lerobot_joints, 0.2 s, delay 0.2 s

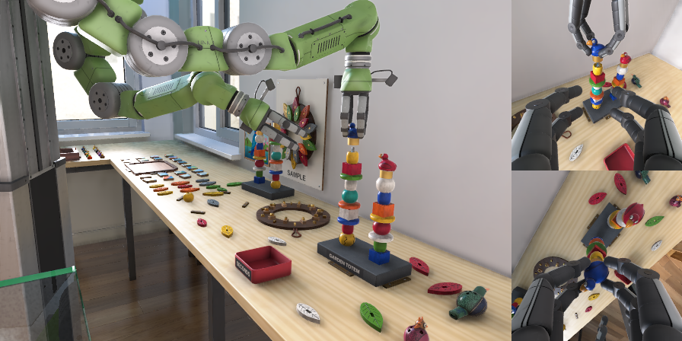R joints -20 59 21 32 123 143 -100, 661 14 1084, 1 0 -100, -44 -90 0, 18, tips 19 -16 145, 18 18 146, -18 13 144, -18 -18 145. L joints -31 -67 96 76 137 58 -75, 524 34 1066, 86 -11 -49, -13 -99 0, 42, tips 18 29 147, 18 -29 147, -18 -29 147, -18 29 147. Torso joints 758. Base. Camera 324 -881 1191, 11 97 -22, 99 -11 1
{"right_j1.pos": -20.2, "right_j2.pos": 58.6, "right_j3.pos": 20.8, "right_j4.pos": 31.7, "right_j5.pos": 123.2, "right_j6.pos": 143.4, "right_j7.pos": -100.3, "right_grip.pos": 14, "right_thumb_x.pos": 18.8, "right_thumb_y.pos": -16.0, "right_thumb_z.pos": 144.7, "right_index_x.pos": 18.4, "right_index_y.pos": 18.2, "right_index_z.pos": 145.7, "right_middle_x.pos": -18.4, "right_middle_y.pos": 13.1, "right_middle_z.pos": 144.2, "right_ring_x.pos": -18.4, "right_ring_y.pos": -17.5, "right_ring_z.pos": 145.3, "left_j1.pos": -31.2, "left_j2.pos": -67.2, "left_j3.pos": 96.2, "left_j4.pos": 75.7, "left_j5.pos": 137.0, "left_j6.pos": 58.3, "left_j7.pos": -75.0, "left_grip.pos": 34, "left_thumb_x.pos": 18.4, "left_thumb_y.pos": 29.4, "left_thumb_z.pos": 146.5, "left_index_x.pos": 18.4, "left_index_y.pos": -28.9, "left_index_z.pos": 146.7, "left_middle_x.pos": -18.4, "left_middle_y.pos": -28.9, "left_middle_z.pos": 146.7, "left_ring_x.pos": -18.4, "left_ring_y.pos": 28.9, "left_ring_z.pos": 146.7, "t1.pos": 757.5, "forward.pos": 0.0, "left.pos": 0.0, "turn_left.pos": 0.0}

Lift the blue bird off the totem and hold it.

{"right_j1.pos": -14.5, "right_j2.pos": 49.4, "right_j3.pos": 39.0, "right_j4.pos": 27.1, "right_j5.pos": 115.0, "right_j6.pos": 154.0, "right_j7.pos": -113.9, "right_grip.pos": 2, "right_thumb_x.pos": 17.9, "right_thumb_y.pos": -11.0, "right_thumb_z.pos": 142.7, "right_index_x.pos": 18.4, "right_index_y.pos": 4.1, "right_index_z.pos": 139.7, "right_middle_x.pos": -18.4, "right_middle_y.pos": 8.1, "right_middle_z.pos": 142.1, "right_ring_x.pos": -18.4, "right_ring_y.pos": -5.6, "right_ring_z.pos": 140.3, "left_j1.pos": -31.2, "left_j2.pos": -67.2, "left_j3.pos": 96.2, "left_j4.pos": 75.7, "left_j5.pos": 136.9, "left_j6.pos": 58.3, "left_j7.pos": -75.0, "left_grip.pos": 34, "left_thumb_x.pos": 18.4, "left_thumb_y.pos": 30.1, "left_thumb_z.pos": 146.7, "left_index_x.pos": 18.4, "left_index_y.pos": -29.2, "left_index_z.pos": 146.7, "left_middle_x.pos": -18.4, "left_middle_y.pos": -29.2, "left_middle_z.pos": 146.7, "left_ring_x.pos": -18.4, "left_ring_y.pos": 29.2, "left_ring_z.pos": 146.7, "t1.pos": 756.8, "forward.pos": 0.1, "left.pos": 0.1, "turn_left.pos": 0.0}
